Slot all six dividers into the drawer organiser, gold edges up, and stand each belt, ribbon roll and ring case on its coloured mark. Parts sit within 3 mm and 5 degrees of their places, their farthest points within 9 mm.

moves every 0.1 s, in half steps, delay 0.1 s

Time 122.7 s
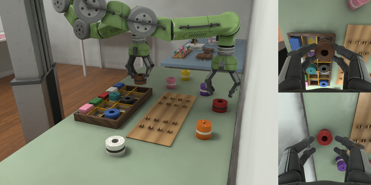C522 R580591465500600501409500541054t518465647i518535647m482534646r482465647e503521458 L501585507500600500591500459040t519528646i518472646m482472646r482528646e437536548

R494542499498500499500 L497530498i501520494m501519494r501481494
R497540501 L497532498i501520494m501519494r501481494
R496528502 L497538501i501520494m501519494r501481494
R497514501 L496540502i501520494m501519494r501481495
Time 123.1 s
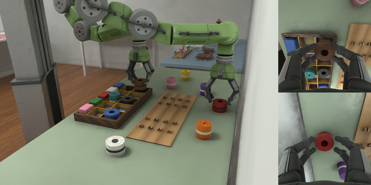C522 R580599465500600500409500541054t518465647i518535647m482534646r482465647e504523458 L501592507500600500591500459040t519528646i518472646m482472646r482528646e436538548

L497536501i501520494m501519494r501481495
L497528501i501520494m501519494r501481495
L497520501i501520494m501519494r501481494
L497512501i501520494m501519494r501481494
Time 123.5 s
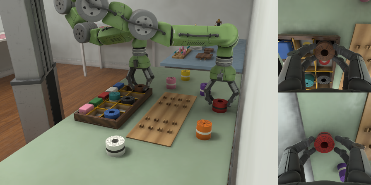C522 R579600465500600500409500541054t518465647i518535647m482534646r482465647e503523458 L500599507500600500591500459040t519528646i518472646m482472646r482528646e436540548

Li501520494m501519494r501481494
Li501520494m501519494r501481495
Li501520494m501519494r501481494
Li501520494m501519494r501481494
Rt500504500i500496500m500496500r500504500 Lt499491498i501513497m501513497r501487497
R497500501t500505500i500495500m500495500r500505500 L499498502t500498500i500503500m500503500r500497500
R497502501t500505500i500495500 Lt500501500i500499500m500499500r500501500
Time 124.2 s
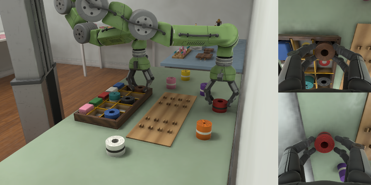C522 R579600465500600500409500541049t518468647i518533647m482532646r482467647e503523458 L501599507500600500591500459041t519529646i518471646m482472647r482528646e436541548

Rt500505500i500495500m500495500r500505500 L498498499t500501500i500499500m500499500r500501500
Rt500505500i500495500m500495500r500505500 L498498499t500502500i500498500m500498500r500502500
Rt500501500i500495500m500500501r500505500 Lt500503500i500498500m500498500r500502500
Rt500502499i500497499m500498499r500502499 L499492502t500508500i500493500m500492500r500507500
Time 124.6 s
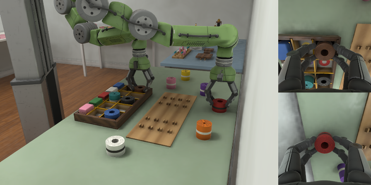C522 R579601465500600500409500541042t518471647i518529647m482530647r482471647e504523458 L501599507500600500591500459044t519530646i518469647m482470647r482531647e436540548

Rt500508497i500489497m500489497r500510497 L499474502t499511500i500490500m500490500r500509500
R497490501t500514496i500482495m500481495r500517495 L504460505500498500500t499508500i500492500m500492500r500507500
R497470501t500515496i500479494m500479494r500520494 L516462516500496500500t500503500i500497500m500497500r500503500
R489450503 L530474529500492500500t500499500
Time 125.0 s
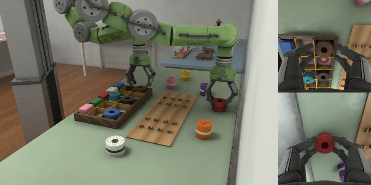C522 R580599465500600500409500541039t518473646i518527646m482528646r482473646e503523458 L502593508500600500592500460062t518539646i518461647m482461647r482538647e436539548

R473444507 L550488545500488500500
R452450516 L565494559500484500500
R426470524 L575498569500480500500
R403490532 L581498572501480498500
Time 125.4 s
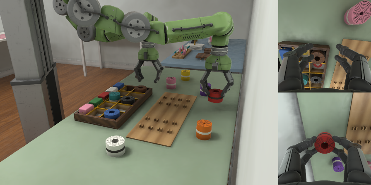C522 R571589467501600500409501541039t519473646i518527646m482528646r482473646e493527458 L515592519499600499595500470060t518538646i518462647m482462647r482538647e443538546

R388500534 L582500573501480498500
R384500537501500503500 L582498573501480498500
R382500536 L584498574501480498500
R382500536 L584498574501478498500
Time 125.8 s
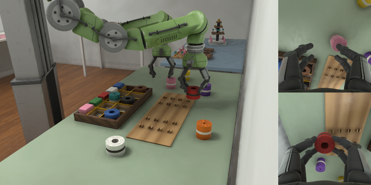C522 R548589474501600500409501541039t519473646i518527646m482528646r482473646e472534458 L532592534499600499599501484060t518538646i518462647m482462647r482538647e456536547

R381502537 L584498574501478498500
R383502538 L585498573501480498500
R382502536 L585498573502480497500
R382500536 L580498570502480497500
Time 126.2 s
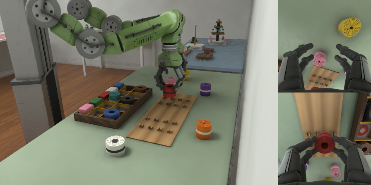C522 R525589482501600500409501541039t519473646i518527646m482528646r482473646e452538456 L549592549499600499600501499060t518538646i518462647m482462647r482538647e472532550

R382500536 L570498562501482498500
R385502535 L559498550501486498500
R394502531 L542500536501490498500
R410502527 L523500520502494497500
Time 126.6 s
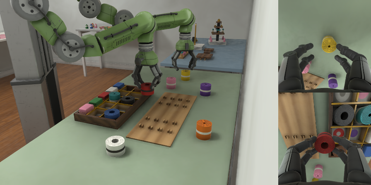C522 R503589489501600500409501541039t519473646i518527646m482528646r482473646e437538449 L562592560499600499600501509060t518538646i518462647m482462647r482538647e485526554

R436506518 L509500508
R459508511 L502498501501498498500
hold
R495502501
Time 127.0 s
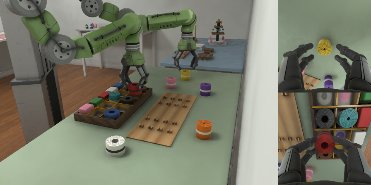C522 R494590491501600500409500541039t519473646i518527646m482528646r482473646e433539445 L563592561500600499599500511060t518538646i518462647m482462647r482538647e486526555

L498500499
hold
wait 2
L497498498
hold
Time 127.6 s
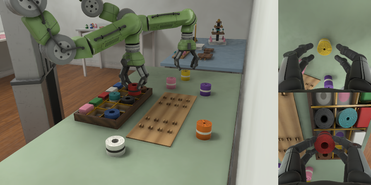C522 R494590491500600500409500541039t519473646i518527646m482528646r482473646e433539445 L563592561500600500599500511060t518538646i518462647m482462647r482538647e486526555

hold
hold
R498512499e500498500 L498498499
R498526499e498502499
R498538499
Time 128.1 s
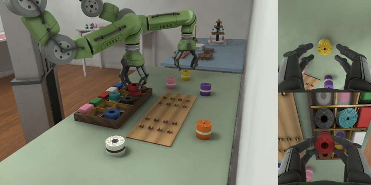C522 R494592491500600500409500541039t519473646i518527646m482528646r482473646e433539445 L563592560500600500599500511060t518538646i518462647m482462647r482538647e486526555

R497540501
R497528501
R498516499
hold
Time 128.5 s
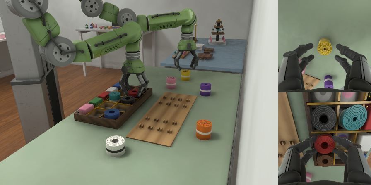C522 R494599491500600500409500541039t519473646i518527646m482528646r482473646e433541445 L563592560500600500599500511060t518538646i518462647m482462647r482538647e486526555

hold
hold
Rt500510497i501485496m501485496r501514496 L491488495t500497500i500503500m500503500r500497500
R497498501t500504499i500495499m500495499r500505499 L483480490t500495500i500505500m500505500r500495500
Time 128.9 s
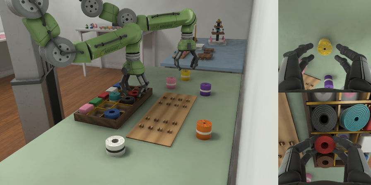C522 R494599491500600500409500541039t519473646i518527646m482528646r482473646e432541444 L562591560500600500599500511060t518538646i518462647m482462647r482538647e485526554

Rt500499500i500501500m500501500r500499500 L470484480i500505500m500505500r500495500
Rt500499500i500501500m500501500r500499500 L461498475500502500500t500495500i500505500m500505500r500495500
R498496499t500498500i500502500m500502500r500498500 L464510479t500499500i500501500m500501500r500499500
R498494499t500497500i500502500m500502500r500498500 L474514485t500495500i500507499m500507499r500493499
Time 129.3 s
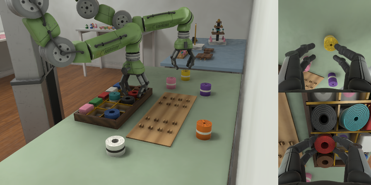C522 R494599491500600500409500541043t519471646i518529647m482530646r482471646e432541444 L556590556500600500600500510049t518532646i518467647m482467647r482533647e479529553

R499478497t500494500i500506500m500506500r500494500 L486510492t500498500i500502500m500503500r500498500
R502462497t500492500i500509500m500508500r500492500 Lt500496499i500506499m500506499r500494499
R511460485500502500500i500507500 Lt500500501i500500501m500500501r500500501
R522472471500506500500m500504500 Lt500501500m500499500r500501500
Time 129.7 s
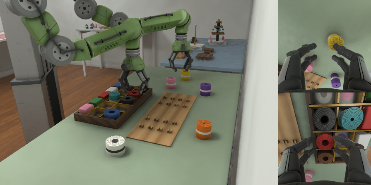C522 R495593490500600501409500541058t519463646i518537647m482537646r482464646e433539445 L555592555500600500600500510041t518529646i518471646m482472646r482528646e478530552

R537486448500508500500 Li500499500
R551494432500510500500 Lr500501500
R560498421498512499500
R565500415498514499500
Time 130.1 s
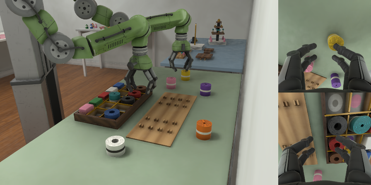C522 R505591478500600501412499548060t519462646i518538647m482538646r482462646e434538449 L555592555500600500600500510044t518531646i518471646m482470647r482530647e478530552

R566500411498514499500 Lt500499500
R568500410498514499500
R568498410498514499500
R568498410498514499500
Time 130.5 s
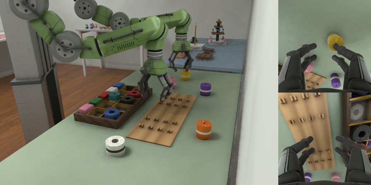C522 R519592460499600501417499556060t519462646i518538647m482538646r482462646e442538452 L555592555500600500600500510043t518530646i518471646m482470647r482530647e478530552

R566498411498514499500
R566500411498514499500
R567498412498514499500
R567498412498514499500
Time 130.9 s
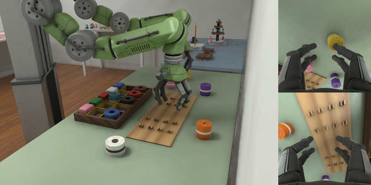C522 R532592441499600501423498564060t519462646i518538647m482538646r482462646e457538450 L555592555500600500600500510043t518530646i518471646m482470647r482530647e477530552

R567498412497514498500
R565498413497514498500
R560498421498512499500
R550498434498510499500
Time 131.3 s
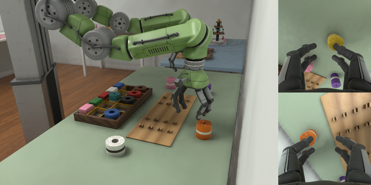C522 R546592424499600501429499571060t519462646i518538647m482538646r482462646e472535444 L555592555500600500600500510043t518530646i518471646m482470647r482530647e477530552

R535498456499508497500
R521500473
R507500488
hold
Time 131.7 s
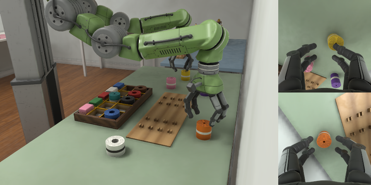C522 R551592417500600501432499573060t519462646i518538647m482538646r482462646e478533441 L555592555500600500600500510043t518530646i518471646m482470647r482530647e477530552

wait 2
R499498502
hold
L499500502
hold
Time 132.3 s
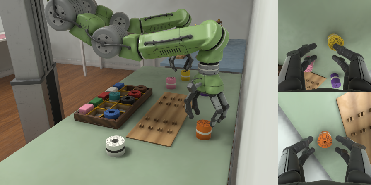C522 R551592417500600501432500573060t519462646i518538647m482538646r482462646e478533441 L555592555500600500600500510043t518530646i518471646m482470647r482530647e477530552

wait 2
L506488506
L515480511
L527484521
L532498525502500501500
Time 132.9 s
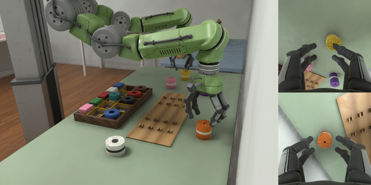C522 R551592417500600501432500573060t519462646i518538647m482538646r482462646e478533441 L557590556500600500600500510043t518530646i518471646m482470647r482530647e481528553

L528510523
L520514517
L508510509
hold
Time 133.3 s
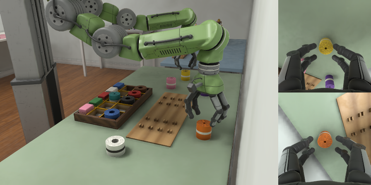C522 R551592417500600500432500573060t519462646i518538647m482538646r482462646e477533441 L563592560499600500599501510043t518530646i518471646m482470647r482530647e486526555

hold
L496498500501500498500
L498498499
L498500499
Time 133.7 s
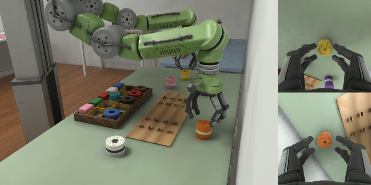C522 R551592417500600501432500573060t519462646i518538647m482538646r482462646e477533441 L563592561500600501599500510043t518530646i518471646m482470647r482530647e486526554

L498506499
L498514496498500499500
L499520497
L498524499
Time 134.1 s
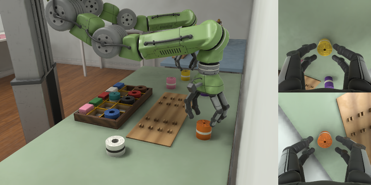C522 R551592417500600501432500573060t519462646i518538647m482538646r482462646e478533441 L563594560500600500599500510043t518530646i518471646m482470647r482530647e486527554

L496520502
L496514502
hold
hold
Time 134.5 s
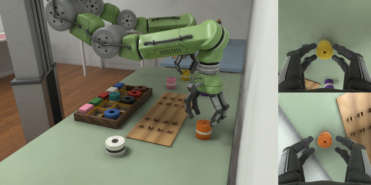C522 R551592417500600501432500573060t519462646i518538647m482538646r482462646e477533441 L563598560500600500599500510043t518530646i518471646m482470647r482530647e486527554

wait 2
L497500501t500498500i500502500m500503500r500497500
L497502501t500495500i500504500m500505500r500495500
Lr500495500
Lt500495500i500504500m500505500r500495500
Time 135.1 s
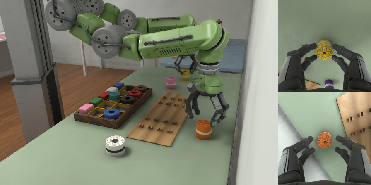C522 R551592417500600501432500573060t519462646i518538647m482538646r482462646e477533441 L563598560500600500599500510038t518527646i518473646m482473646r482527647e486528554

Lt500496500i500504500m500505500r500495500
Lt500495500i500504500m500505500r500495500
Lt500501500i500499500m500499500r500495500
L497496501t500495498i500507498m500507498r500493498
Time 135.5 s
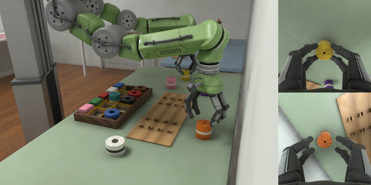C522 R551592417500600501432500573060t519462646i518538647m482538646r482462646e477533441 L563598560500600500599500510033t518524647i518475647m482476647r482523647e486528554

L496484500t500490497i500515496m500515495r500486495
L493464496500498500500t500487496i500518494m500519493r500484494
L479438488500492500500t500491498i500514496m500515496r500488496
L462424478500484500500t500491497m500514496r500488496
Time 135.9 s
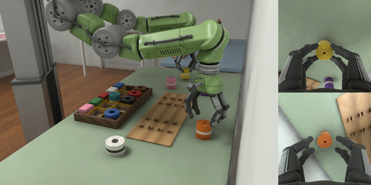C522 R551592417500600500432500573060t519462646i518538647m482538646r482462646e477533441 L562592559500600500599500512030t519522646i518476646m482477646r482521646e484527554

L435436465500476500500t500490497i500515495m500516495r500486495
L415460451500468500500t500488496i500517494m500518494r500483494
L400484442499464502500t500487495i500519493m500520493r500481493e417524480
L397496438499460502500i500519494
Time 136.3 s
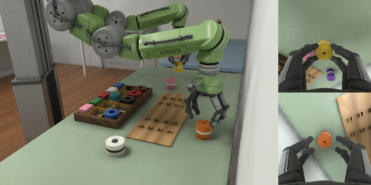C522 R551592417500600501432500573060t519462646i518538647m482538646r482462646e478533441 L546582550502600501595498532029t519522646i518477646m482477646r482521646e469530550

L395502439498460503500m500519493
L396502437498458503500
L395500439499458502500
L393500438499458502500
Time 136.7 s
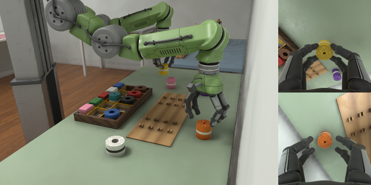C522 R551592417500600501432500573060t519462646i518538647m482538646r482462646e478533441 L526582537501600501582498558029t519522646i518477646m482478646r482521646e449532548

L393502438498460503500
L394502436498460503500
L396502437499460502500
L396502440499460502500
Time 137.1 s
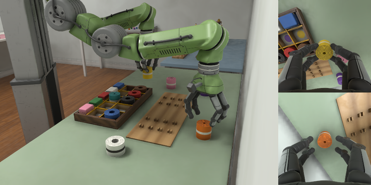C522 R551592417500600501432500573060t519462646i518538647m482538646r482462646e478533441 L505582524501600501562499578029t519522646i518477646m482478646r482521646e432529550

L405502445499462502500
L417504452498468503500e463492527
Re502492501 L439510465498476503500e479510520
L459518479499484502500e487518514
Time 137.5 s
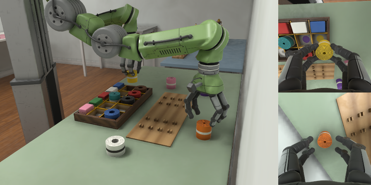C522 R551592417500600501432500573060t519462646i518538647m482538646r482462646e478533441 L488583514500600501543499590029t519522646i518477646m482478646r482521646e424528556

L481512489e494512506
L490506497e499504502
Le500500500
L497500501499500502500
